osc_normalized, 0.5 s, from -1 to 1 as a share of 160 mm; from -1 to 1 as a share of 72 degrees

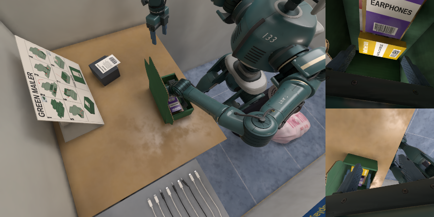R 417 -247 216, -9 12 -99, -84 -54 1, 77. L 448 -38 51, 1 -50 -87, 100 0 1, 97. Base. Camera 683 326 766, -22 -35 -91, -92 39 7

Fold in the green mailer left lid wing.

[-0.133, 0.615, -0.247, -0.058, -0.021, -0.211, 0.53, -0.221, 0.176, 0.448, -0.021, 0.002, 0.001, -0.03, 0.000, 0.000, 0.000]
